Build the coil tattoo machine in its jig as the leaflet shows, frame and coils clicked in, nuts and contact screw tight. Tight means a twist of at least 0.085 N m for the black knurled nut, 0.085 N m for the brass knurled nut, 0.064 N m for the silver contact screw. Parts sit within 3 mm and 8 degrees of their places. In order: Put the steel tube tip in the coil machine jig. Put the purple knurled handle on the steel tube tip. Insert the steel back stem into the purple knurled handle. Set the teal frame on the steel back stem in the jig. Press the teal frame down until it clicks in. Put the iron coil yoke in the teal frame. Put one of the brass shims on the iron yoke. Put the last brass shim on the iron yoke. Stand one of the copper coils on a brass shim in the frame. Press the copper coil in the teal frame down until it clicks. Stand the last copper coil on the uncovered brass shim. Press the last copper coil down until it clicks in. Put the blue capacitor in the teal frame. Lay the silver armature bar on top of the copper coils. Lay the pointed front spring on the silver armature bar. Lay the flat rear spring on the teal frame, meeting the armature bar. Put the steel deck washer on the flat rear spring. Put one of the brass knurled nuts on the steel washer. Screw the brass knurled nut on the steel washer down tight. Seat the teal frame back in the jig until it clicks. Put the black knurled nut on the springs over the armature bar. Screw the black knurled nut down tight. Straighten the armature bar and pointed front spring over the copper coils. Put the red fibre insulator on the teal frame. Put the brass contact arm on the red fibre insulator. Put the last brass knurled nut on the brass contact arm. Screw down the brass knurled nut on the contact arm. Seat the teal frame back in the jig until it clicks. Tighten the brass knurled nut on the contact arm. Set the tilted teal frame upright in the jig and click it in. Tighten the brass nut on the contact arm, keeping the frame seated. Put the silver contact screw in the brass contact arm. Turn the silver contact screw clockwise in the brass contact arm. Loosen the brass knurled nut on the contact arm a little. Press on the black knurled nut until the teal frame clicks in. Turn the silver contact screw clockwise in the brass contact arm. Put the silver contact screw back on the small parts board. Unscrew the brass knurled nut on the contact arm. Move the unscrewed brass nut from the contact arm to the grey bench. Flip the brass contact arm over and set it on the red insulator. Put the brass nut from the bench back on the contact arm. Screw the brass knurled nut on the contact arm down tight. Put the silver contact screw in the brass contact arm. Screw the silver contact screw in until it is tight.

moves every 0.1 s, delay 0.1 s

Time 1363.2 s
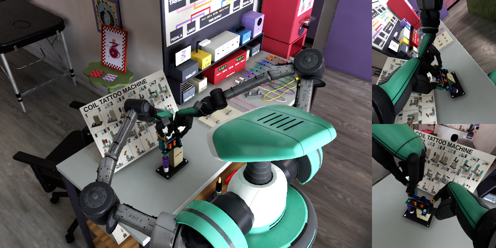C541 R491722498470590468423497564003t515535624i516560625m506545563r490542556l478542551e601643496 L477709483503600502442503418000t506461624i524444625m507456569r490458562l478459556e441683386

Lt497504500i504496500
Lt501506500i499494500
Lt508507500i493494500
Lt512506500i488494500
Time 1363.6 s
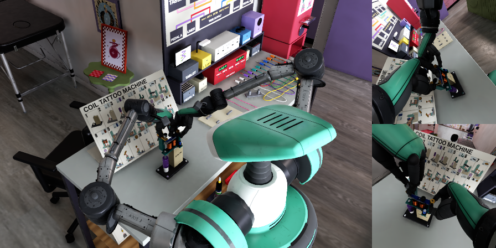C541 R491722498470590468423497564003t515535624i516560625m506545563r490542556l478542551e601643496 L477710483503600502442503418002t503465624i528440625m507456569r490458562l478459556e441683386

Lt511502500i490498500
Lt507498499i495503499
Lt503492499i499508499
Lt501489498i501511498
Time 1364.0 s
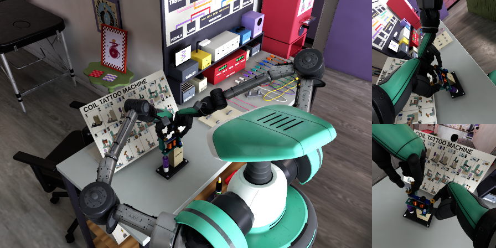C541 R491722498470590468423497564003t515535624i516560625m506545563r490542556l478542551e601643496 L477710483503600502442503419008t516469623i516436625m507456569r490458562l478459556e441683386

Lt498491498i501510498
Lt498492498
Lt497492498i502509498
Lt498491498i503509497
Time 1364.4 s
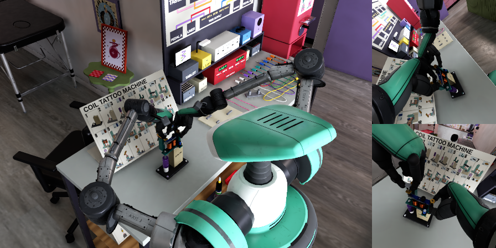C541 R491722498470590468423497564003t515535624i516560625m506545563r490542556l478542551e601643496 L477710483503600502442503419003t515465623i516440625m507456569r490458562l478459556e441683386

Lt498490498i504509497
Lt498490498i504509497
Lt499489498i503509498
Lt500489498i502510498
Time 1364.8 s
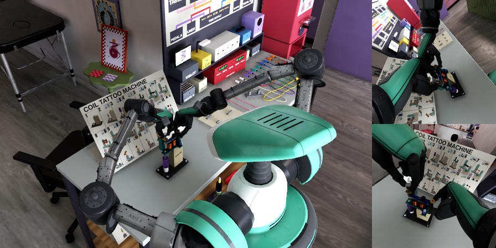C541 R491722498470590468423497564003t515535624i516560625m506545563r490542556l478542551e601643496 L477709483503600502442503419000t510464624i520442625m507456569r490458562l478459556e441683386

hold
Lt498499500i503501500
Lt496502500i504498500
Lt496503500i505496500
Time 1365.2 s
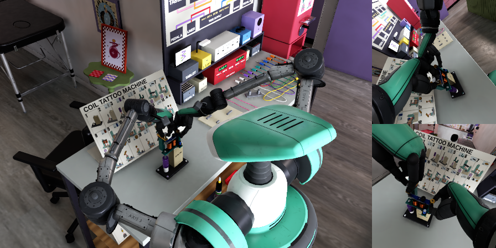C541 R491722498470590468423497564003t515535624i516560625m506545563r490542556l478542551e601643496 L477709483503600502442503418000t506461624i525445625m507456569r490458562l478459556e441683386

Lt499504500i501495500
Lt505506500i495494500
Lt511506500i490494500
Lt512505500i488496500
